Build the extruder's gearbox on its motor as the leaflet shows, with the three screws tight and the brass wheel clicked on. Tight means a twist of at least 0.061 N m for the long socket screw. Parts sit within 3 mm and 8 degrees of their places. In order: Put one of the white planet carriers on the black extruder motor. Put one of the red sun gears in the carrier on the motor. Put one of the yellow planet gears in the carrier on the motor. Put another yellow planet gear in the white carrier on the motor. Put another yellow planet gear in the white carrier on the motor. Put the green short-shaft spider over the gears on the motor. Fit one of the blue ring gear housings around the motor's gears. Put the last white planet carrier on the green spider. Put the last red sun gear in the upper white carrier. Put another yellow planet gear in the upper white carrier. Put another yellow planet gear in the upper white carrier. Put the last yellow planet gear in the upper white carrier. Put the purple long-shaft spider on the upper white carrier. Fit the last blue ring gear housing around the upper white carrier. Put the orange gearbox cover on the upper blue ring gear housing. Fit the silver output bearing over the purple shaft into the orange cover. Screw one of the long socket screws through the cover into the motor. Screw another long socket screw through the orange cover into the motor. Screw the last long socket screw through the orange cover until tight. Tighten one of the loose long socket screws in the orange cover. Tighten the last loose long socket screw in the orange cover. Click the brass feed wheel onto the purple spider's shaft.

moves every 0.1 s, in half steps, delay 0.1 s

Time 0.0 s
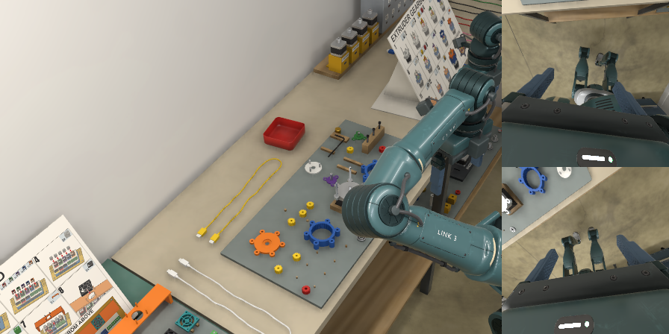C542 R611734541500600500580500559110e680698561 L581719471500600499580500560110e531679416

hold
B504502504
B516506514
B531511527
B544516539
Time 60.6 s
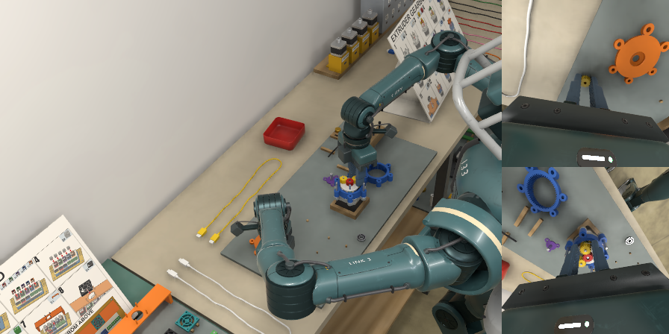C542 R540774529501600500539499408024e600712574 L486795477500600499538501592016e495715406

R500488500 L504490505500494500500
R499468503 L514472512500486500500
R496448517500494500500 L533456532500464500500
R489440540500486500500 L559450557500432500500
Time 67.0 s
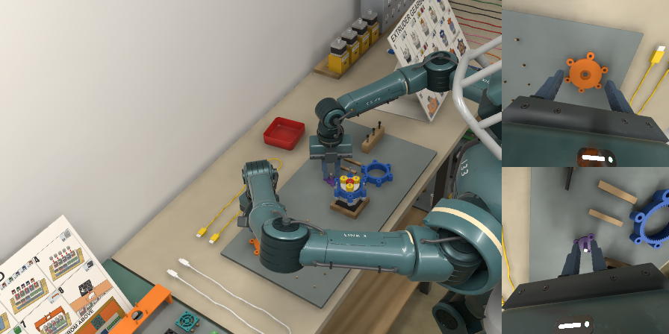C542 R526792552501600499600499494020e597725573 L479789498499600499426500567078e493711428

hold
R500500500500500500480
R500500500
hold
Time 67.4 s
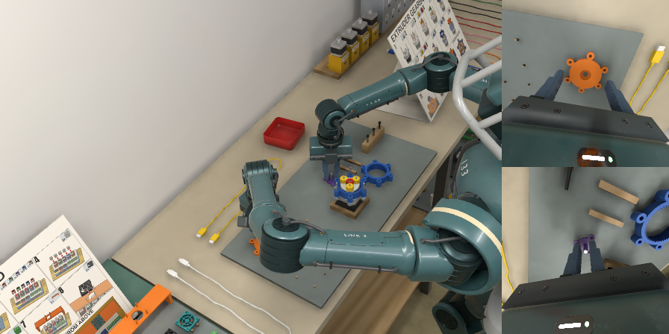C542 R526792552501600499600499494011e597726573 L479789498499600499426500567078e493711428

hold
R500496500
R500478500
R500454500
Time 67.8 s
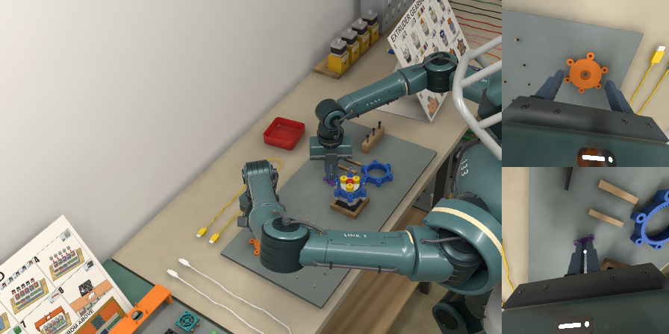C542 R526792552501600499600499494006e597726573 L479789498499600499426500567078e493711428

R500432500 L500498500
R503422497
R506418484500504500500
R515420468502510499500
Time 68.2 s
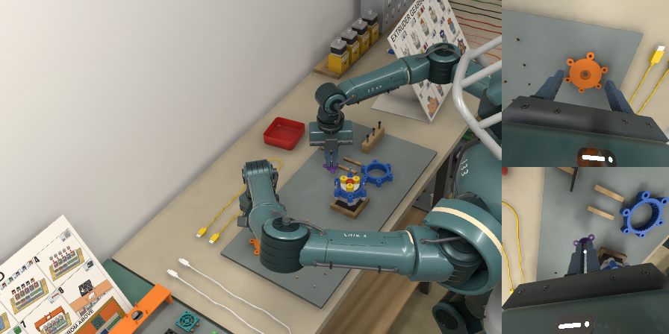C542 R526777552501600499600499494006e598720573 L479789498499600499426500567078e493711428

R524430440501518497500
R533446419499524498500
R536468406500528500500e499468492
R535486413500526500500
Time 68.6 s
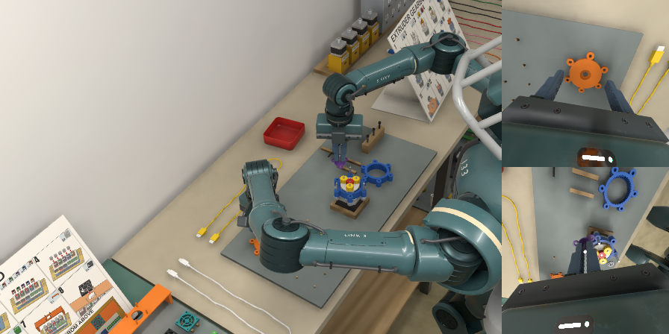C542 R531764538501600500598499480006e598712572 L479789498499600499426500567078e493711428

R525510441500518500500
R511528474497508499500
R503526492
hold
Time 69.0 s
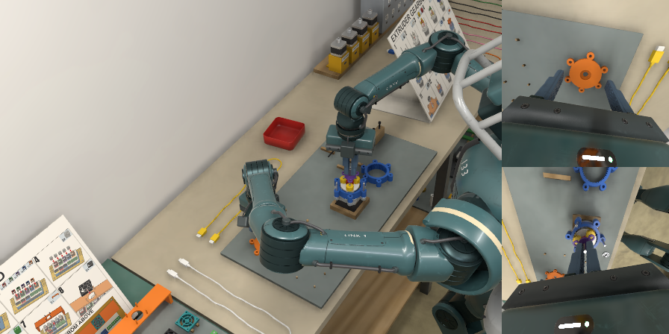C542 R536767528501600500595499469006e597710571 L479789498499600499426500567078e493711428

L500500500
hold
hold
R498502501502498499500
R498504501
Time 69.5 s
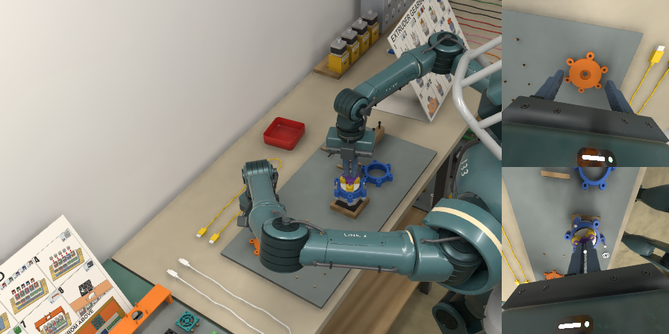C542 R536767528501600499595499469006e597711571 L479789498499600499426500567078e493711428

R497508499503498501500
R498510501
R500510500
R500508500
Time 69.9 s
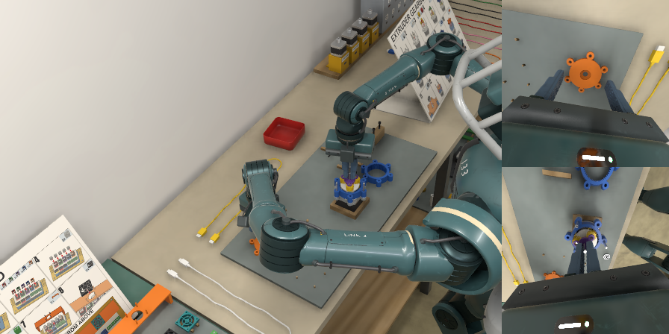C542 R535769528501600501596500471006e596711570 L479789498499600499426500567078e493711428

hold
hold
R500504500499500498510
R500504500500500500509
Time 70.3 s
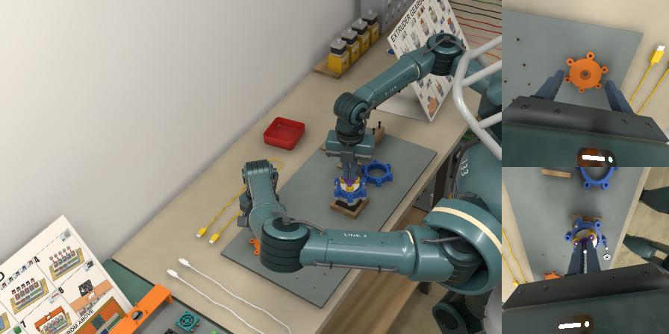C542 R535769528501600501596500471007e596711571 L479789498499600499426500567078e493711428

R500502500500500500500
hold
R503484501
R503458503
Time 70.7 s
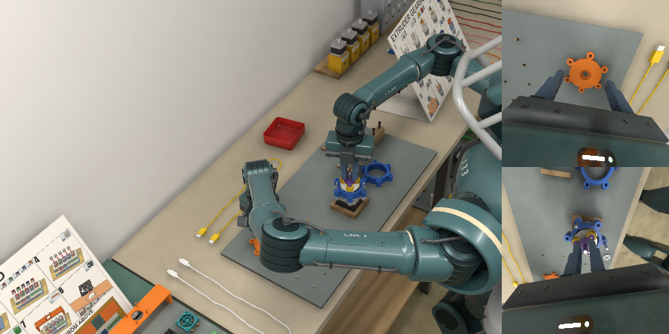C542 R535769528501600501596499471015e596712571 L479789498499600499426500567078e493711428

R519456524500492500500
R548482562500480500500
R573512591498472501540
R581528598497470499540
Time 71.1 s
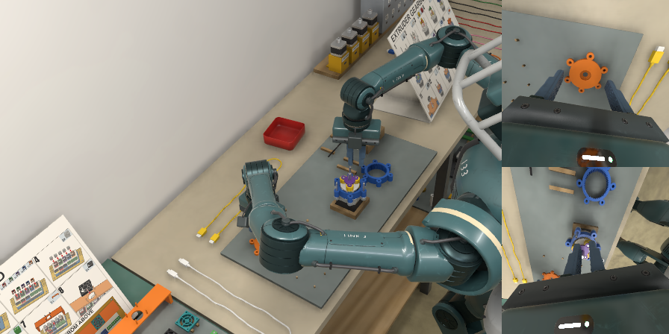C542 R542764536501600501598499479015e602709575 L479789498499600499426500567078e493711428

R571542585499474498540
R554558566499480498540
R536568543500486500540
R518566523500492500535e524524510
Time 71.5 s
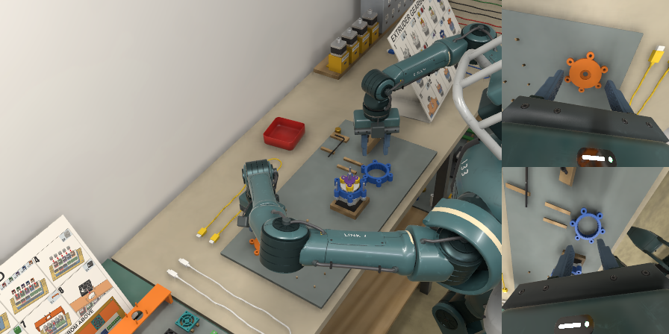C542 R556774552501600499600499496048e621715585 L479789498499600499426500567078e493711428

R508560508
R501552502
R500538500
R500520500
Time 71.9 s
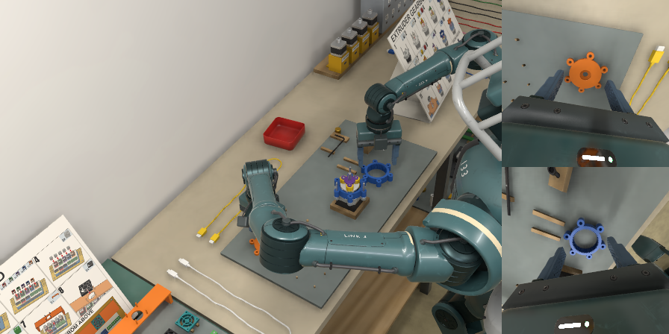C542 R557786554501600499600499499078e624721587 L479789498499600499426500567078e493712428

hold
hold
R500510500
R499522498
R499528498
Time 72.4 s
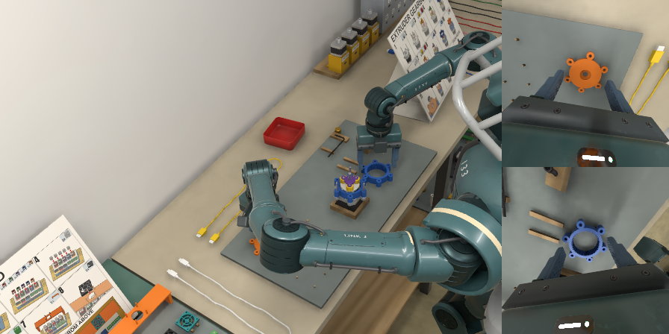C542 R557788554501600500600499499078e624722587 L479789498499600499426500567078e493712428

R500526500
R500516500
R500508500500500500460
R500502500500500500460
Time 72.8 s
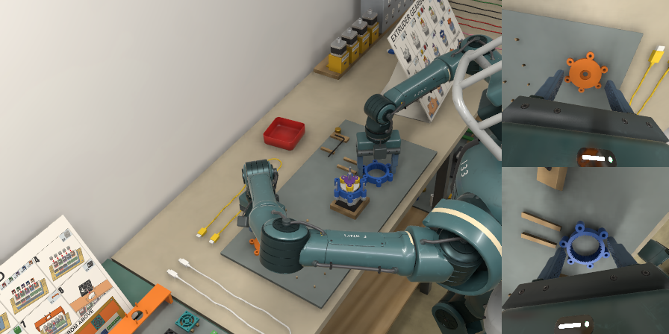C542 R557793554501600499600499499078e623725586 L479789498499600499426500567078e493712428

R500500500500500500460
R500500500500500500460
R500500500500500500490
R500500500500500500490
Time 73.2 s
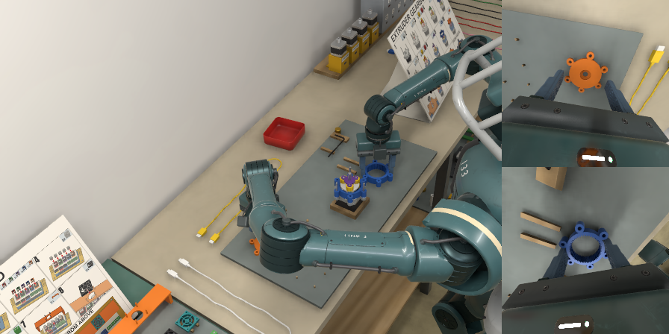C542 R557793554501600499600499499064e623725586 L479789498499600499426500567078e493712428

R500496500500500500490
R500476500
R500452500
R500432500
R499422498
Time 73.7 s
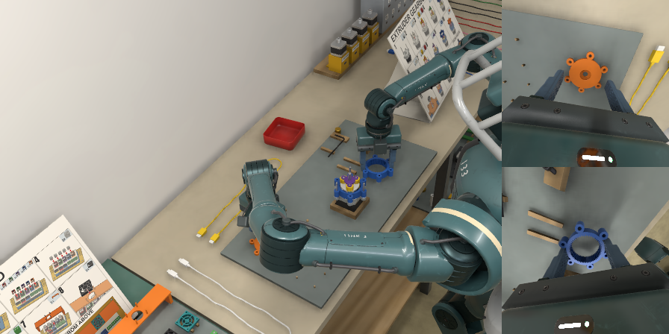C542 R557786554501600500600499499064e623723587 L479789498499600499426500567078e493712428

R492416491
R482414479500502500500
R465424458500506500500
R449438437500508500500e432462468
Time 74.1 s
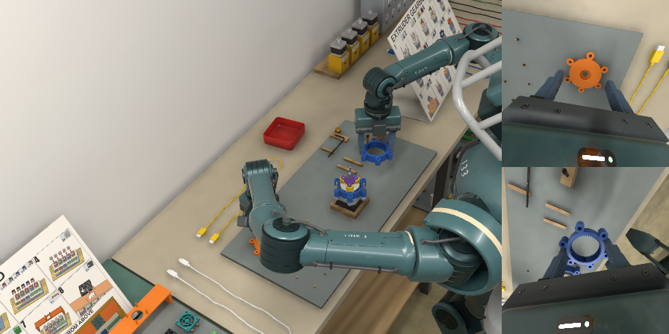C542 R555769551500600499600499498064e622715586 L479789498499600499426500567078e493712428

R436452421500508500500e416464455
R431464414500510500500e412468446
R437490423500510500500e422488449
R447510438500508500500
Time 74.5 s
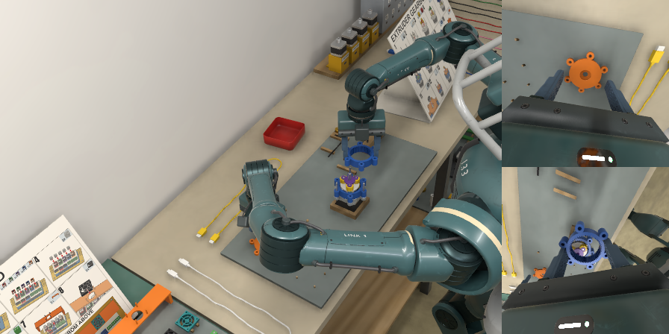C542 R541760535501600500600499491064e606708577 L479789498499600499426500567078e493711428

R468530461
R487534484
R497524497
R500510500
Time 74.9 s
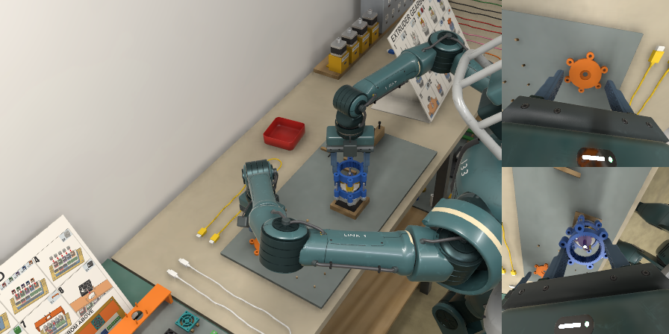C542 R536765528501600500599499488064e596710571 L479789498499600499426500567078e493711428

hold
hold
R501508502 L500512500
R501518502 L500524500
R501528502 L499530498
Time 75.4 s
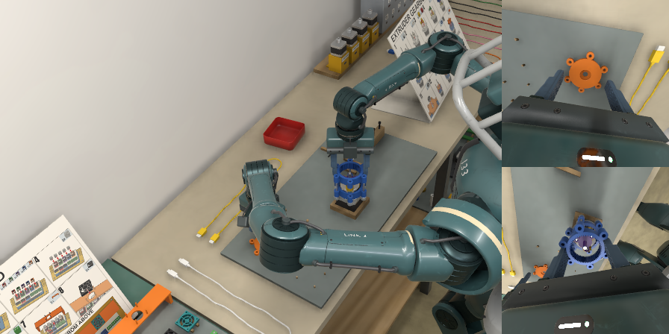C542 R536766528501600500599499488064e596711571 L479790498499600499426500567078e493712428

R500530500 L498526501
R500528500 L500518500
R500524500 L500508500
R500514500
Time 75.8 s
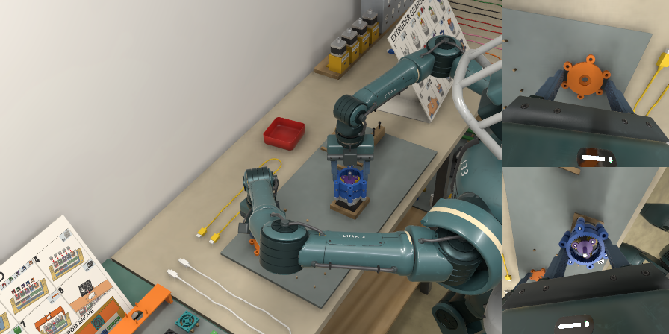C542 R536772528501600499599499488064e596714571 L479795498499600499426500567078e493714429

hold
hold
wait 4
R500502500500500500510 L499500498500500500460
R500502500500500500509 L499500498500500500460
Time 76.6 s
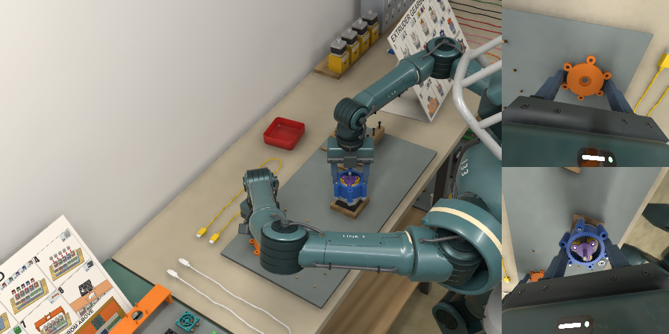C542 R536774528501600500599499488064e596714571 L479795498499600499426500567078e493714429

L498500501500500500460
hold
hold
hold
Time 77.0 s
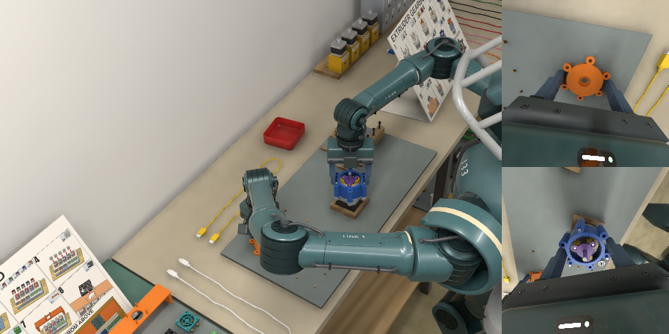C542 R536774528501600500599499488073e596715571 L479795498499600499426500567078e493714429

L500500500500500500460
L500502500500500500490
R500488500 L502486499500500500490
R501466502 L503460501500500500490
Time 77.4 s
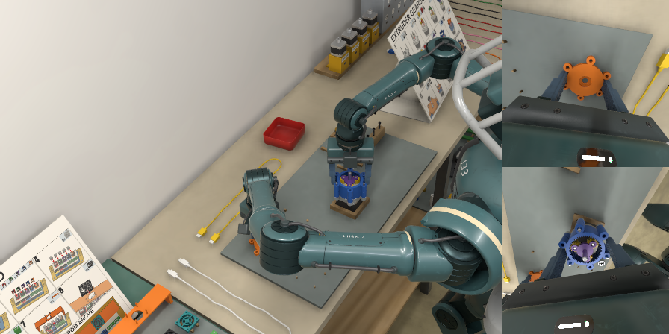C542 R536774528501600500599499488073e596715571 L479795498499600499426500567065e493714429

R509456522500498500500 L515432509502504499500
R524460555500496500500 L536414519500508500500
R539476586500494500500 L564416534500514500500
R546496604500492500500 L590430549500520500500e511458537
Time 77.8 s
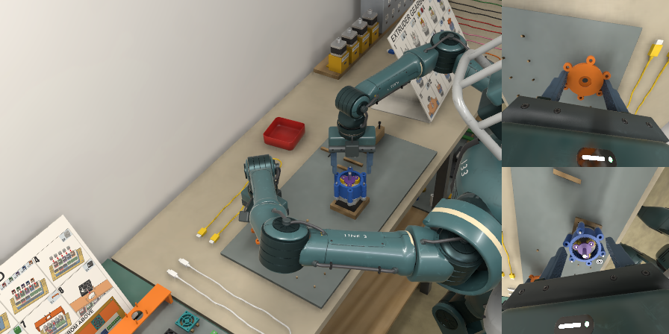C542 R538767533501600500599499490073e600711574 L482783500500600500427500569065e494709427

R547508610500492500500 L607446557500524500500e514460553
R548512612500492500500 L612452559498526501500e518462562
R548512612500492500460 L614454558499526498500
R550512611500492500460 L615452560499526498500
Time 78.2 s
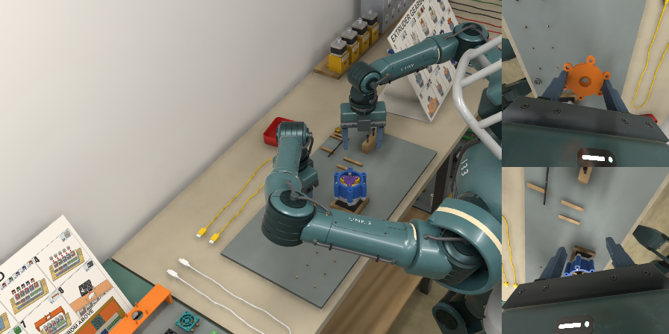C542 R548767555500600499600499495073e617713583 L503770511499600499439500580065e497701437

R550510611500492500460 L613454561499526498500
R548510612502492499460e563504515 L610458560500524500500
R545514607502492499465 L589480547500520500500
R543520601500492500500 L556516528502512499500
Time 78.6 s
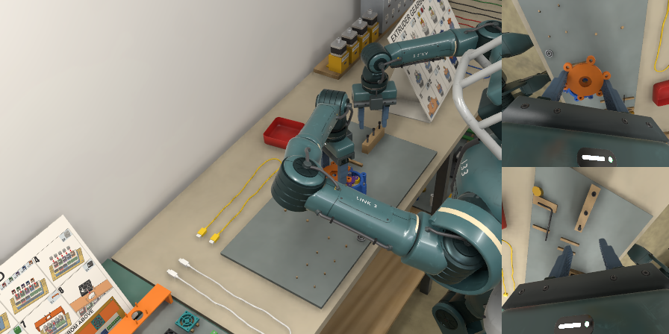C542 R558769579501600499600499501046e632716588 L527761524499600499455501589065e503695453

R533532577500494500500 L524532511
R518540542
R506534515 L500504500500502500500
R502518504
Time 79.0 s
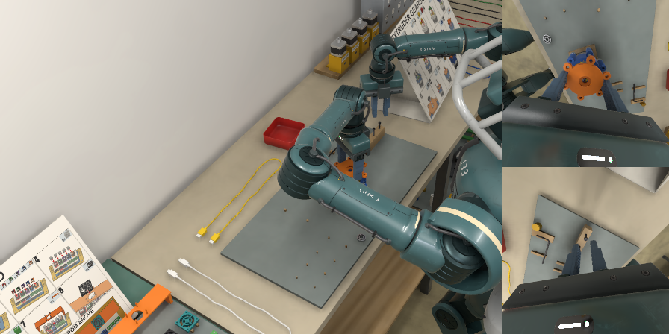C542 R565775594501600499600500506020e639719589 L534764527500600500460500592065e505696459

hold
hold
hold
L500502500500498500500
L500506500
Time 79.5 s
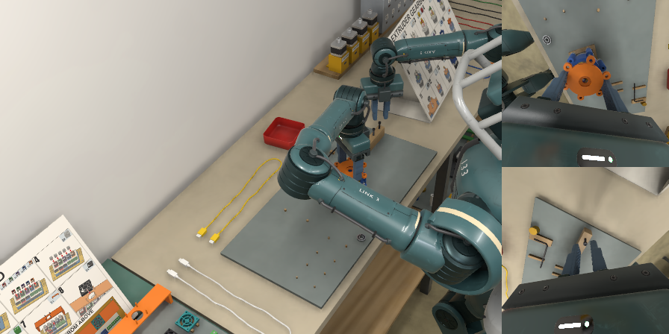C542 R565778595501600499600499506020e639720590 L534764527499600499461500592065e505696459

L500514500
L499520498e498506501
L499522498e499506503
L500520500e499504503
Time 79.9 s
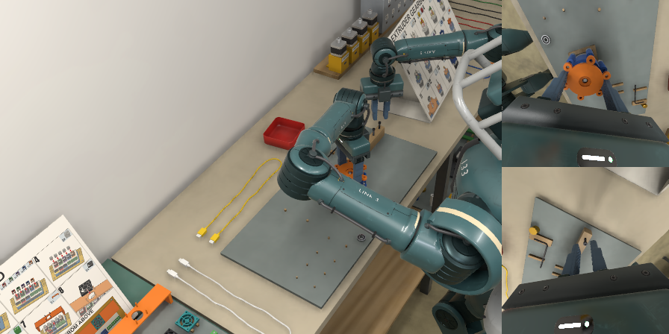C542 R565778595501600499600499506020e639720590 L534767527499600499460500592065e505697459

L501520502e499506503
L498518501
L500510500
hold
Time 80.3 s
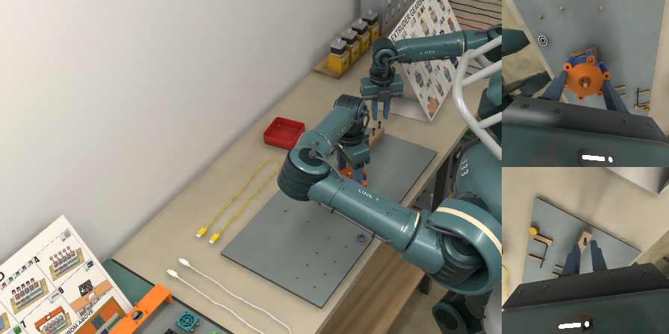C542 R565778595501600499600499506020e639720590 L534771527499600499460500592065e505699460

L500502500
hold
L500502500500500500510
L500502500500500500509
hold
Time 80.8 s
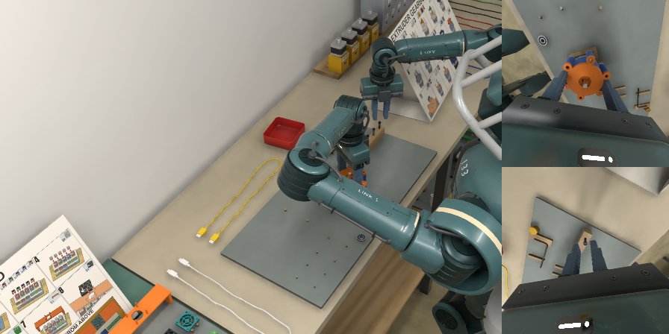C542 R565778595501600499600499506020e639720590 L534771527499600499460500592070e505699460

hold
L500496500
L500474496
L501454487500506500500
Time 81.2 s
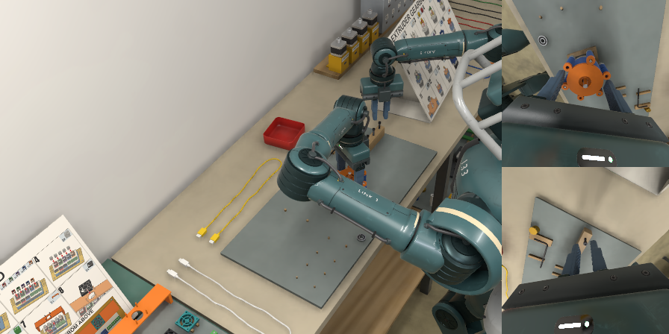C542 R565778595501600499600499506020e639720590 L534771527499600499460500592074e505699460

L505454450500526500500
L511472413500546500461
L514496390500558500500
L515520392500558500500e474508418
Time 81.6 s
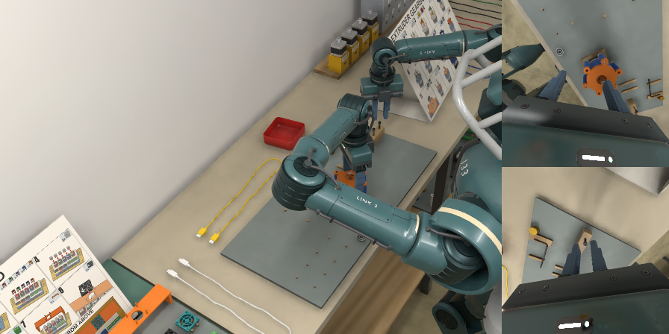C542 R565778595501600499600499506020e639720590 L536763515499600500481500598065e502695451

L511544415499546498500
L509560444497530499500
L505564470497514499500
L502560488500506500500
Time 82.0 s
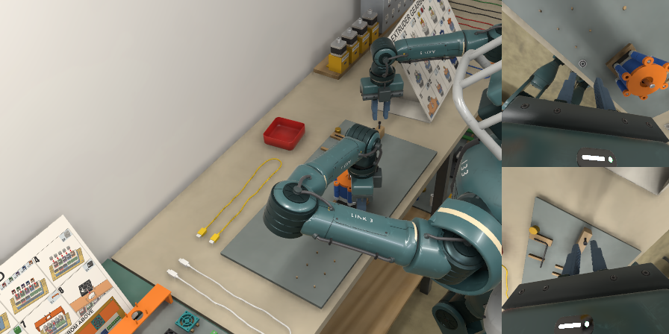C542 R565778595501600499600499506020e639720590 L538772499500600499510501599035e497699438

L500556496
L502554499
L500550500e497522514
L500546500e499516513
